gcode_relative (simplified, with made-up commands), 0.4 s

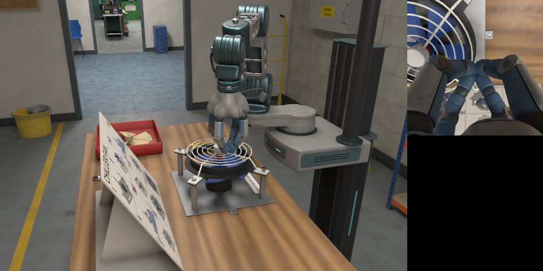R 437 301 192, 0 0 -100, 73 68 0, 6, tips 0 -12 157, 13 0 158, 0 13 158, -13 0 158. Base. Camera 723 1159 597, -23 -90 -38, -97 25 -1

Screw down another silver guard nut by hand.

G91 G1 X-43.0 Y0.1 Z-0.5 A-0.1 B0.1 C49.7 S4.2
